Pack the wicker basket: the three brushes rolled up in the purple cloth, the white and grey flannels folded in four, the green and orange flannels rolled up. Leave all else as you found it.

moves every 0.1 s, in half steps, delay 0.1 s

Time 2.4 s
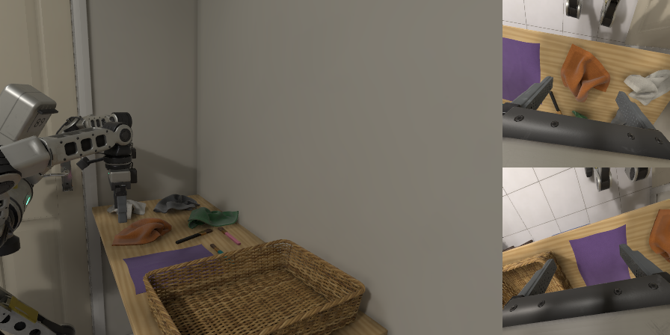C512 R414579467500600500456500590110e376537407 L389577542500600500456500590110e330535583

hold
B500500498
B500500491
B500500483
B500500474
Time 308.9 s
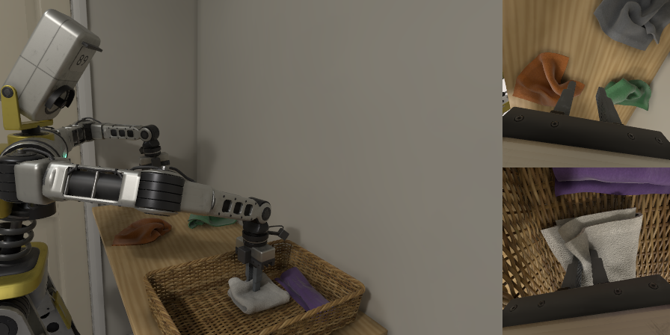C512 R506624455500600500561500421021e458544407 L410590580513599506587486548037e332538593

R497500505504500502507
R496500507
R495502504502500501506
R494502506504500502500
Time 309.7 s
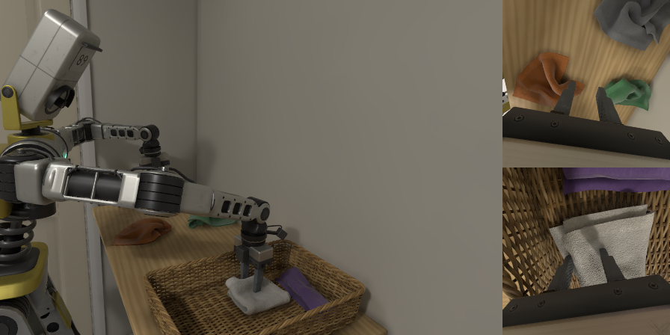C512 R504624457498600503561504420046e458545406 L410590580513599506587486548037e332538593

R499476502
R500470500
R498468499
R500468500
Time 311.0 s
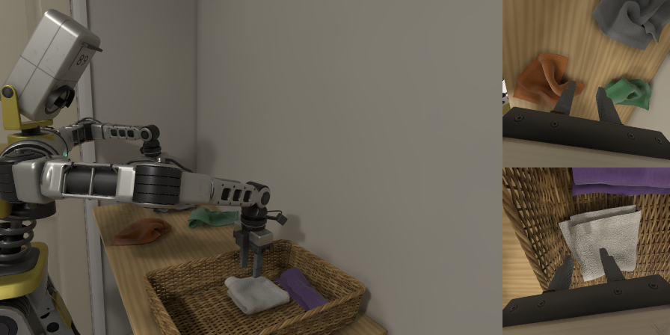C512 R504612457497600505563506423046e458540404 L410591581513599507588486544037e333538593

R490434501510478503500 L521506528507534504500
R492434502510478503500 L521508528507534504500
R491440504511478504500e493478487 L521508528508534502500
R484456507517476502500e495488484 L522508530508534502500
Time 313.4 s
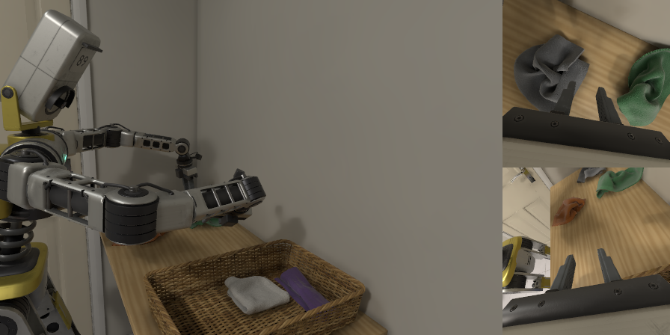C512 R475584474452557567587519546040e451549386 L435606616510597520563509423037e360542590

R469504519530478499500 L513518514504518505500
R471504520530480499500e500522509 L512518516504516505500
R472504519529482498500e500520509 L511514513504514505500
R483502511517488498500e501510507 L506508510504510502500
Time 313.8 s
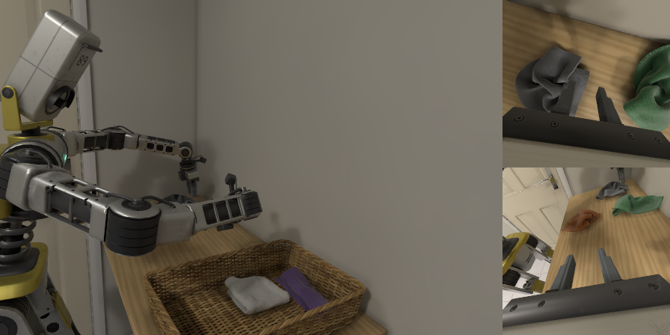C512 R468585479442542569578505562040e451555388 L438610620510597522552513416037e364544589

L503504504502504501500
hold
hold
L501520503498496499500
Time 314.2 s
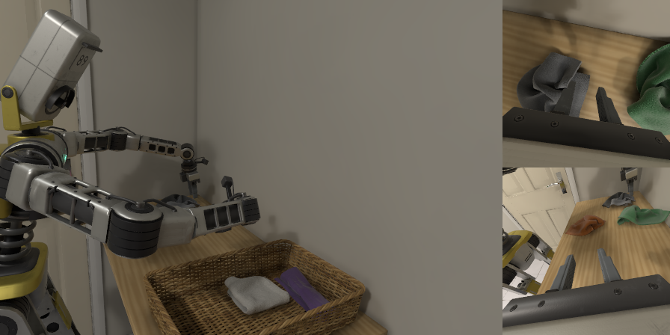C512 R466585480438538569575500566040e452556389 L439611621510597523548515414037e365545588

L503538506497492496500
L504546509497490496500
L503544506497490496500
L502538505
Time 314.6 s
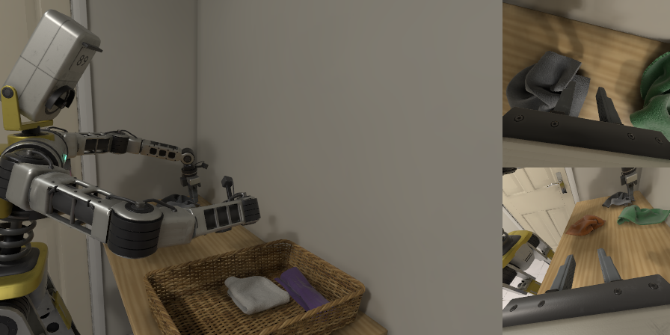C512 R466585480439538569575500566040e452556389 L439618622510597522553513416037e367548587

L500530504
L500528504
L500526504e512508495
L499516502
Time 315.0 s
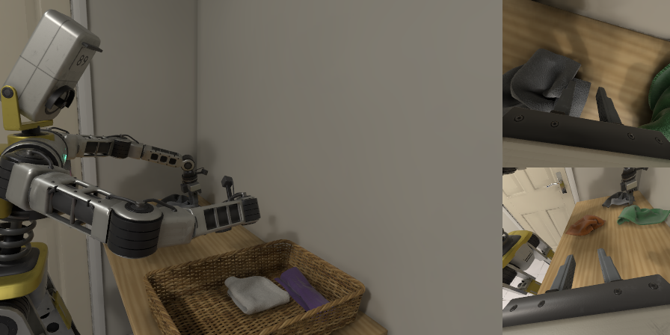C512 R466585480439538569575500566040e452556389 L439625623511597521555512417037e369552586

hold
hold
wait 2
L500502500
L501504503497500501500
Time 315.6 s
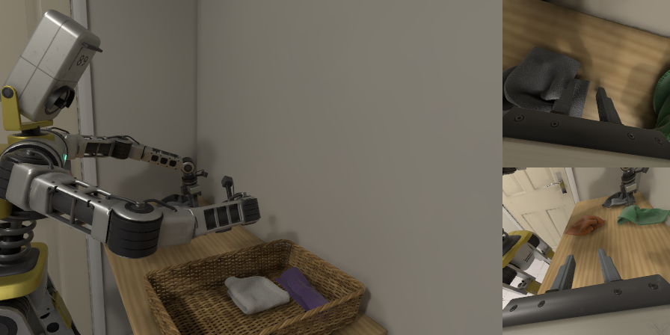C512 R466585480439538569575500566040e452556389 L439627623511597522555512417037e370552585

hold
L500504500
hold
L500504500500500500493
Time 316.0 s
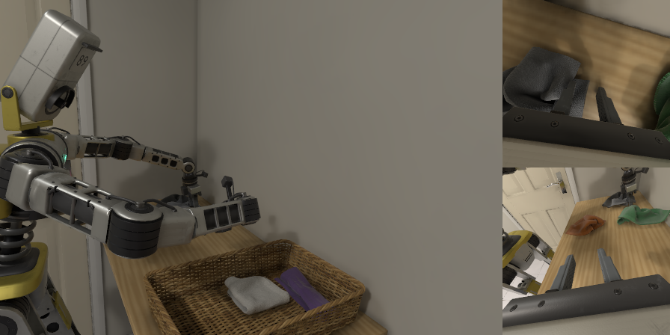C512 R466585480439538569575500566040e452556389 L439628623510597520555512417037e370553585

L499504502
L498504504502500501495
L497504505
L497504505504500502495
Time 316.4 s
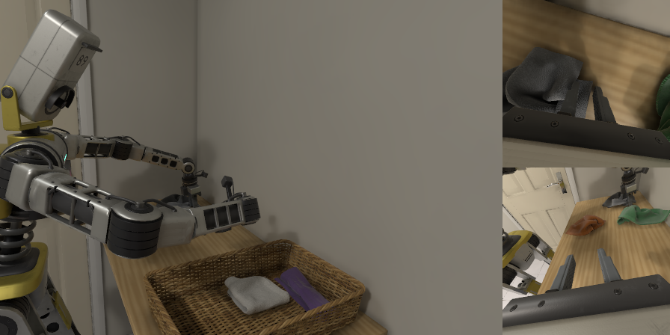C512 R466585480439538569575500566040e452556389 L439628624510597521555513417025e370553585

L497504505505500503500
L497504505505500503492
L496504507505498503500
L497504505505498503497
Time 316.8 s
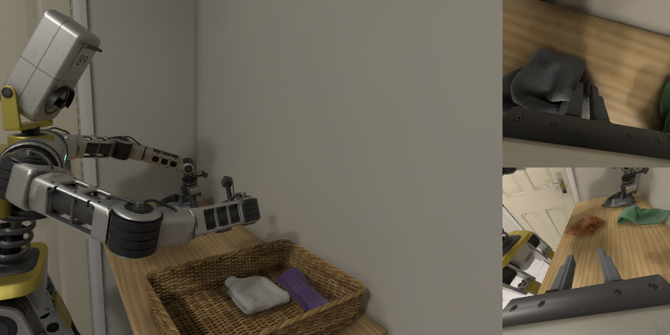C512 R466585480439538569575500566040e452556389 L439628625508597525555516418012e371553585

L494504506507500504500
L494504506507500504495
hold
L499506502
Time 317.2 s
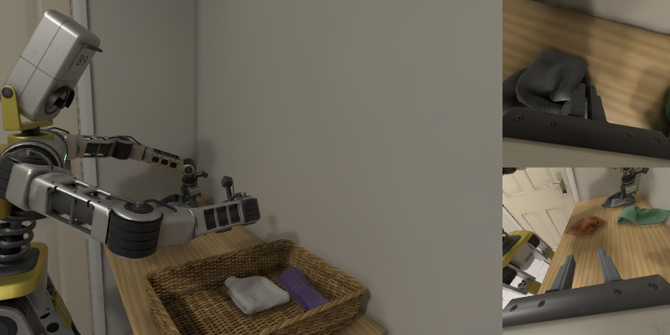C512 R466585480439538569575500566040e452556389 L438628626506595529555521419006e371553585

hold
hold
L499506502
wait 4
L497488501497498496500
L496476500495498493500
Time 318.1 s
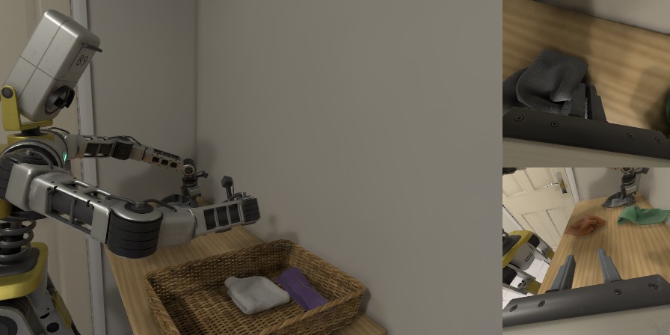C512 R466585480439538569575500566040e452556389 L438628626506595529555522419006e371553585

L494470499493498492500
L493464496492496493500
L489452494493490492500
L483444493491486491500
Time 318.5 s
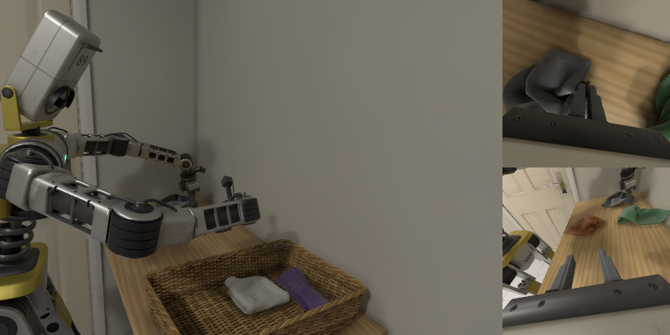C512 R466585480439538569575500566040e452556389 L437621626510596525558515420006e366550587

L479438493491484491500
L481438494491484491500
L482440492491484491500
L482444492491484491500
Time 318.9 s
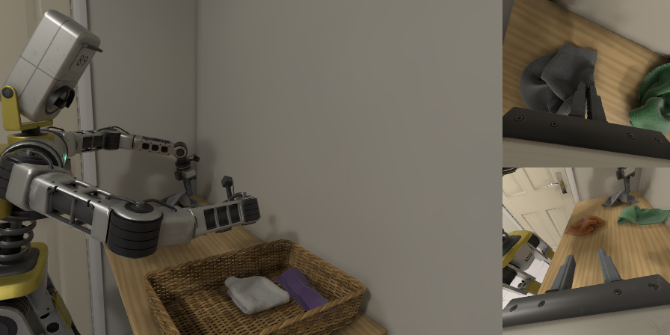C512 R466585480439538569575500566040e452556389 L433608624515597521567506426006e357544591

L489466496
L496490498498496499500
L500500500e498494499
Le498494499
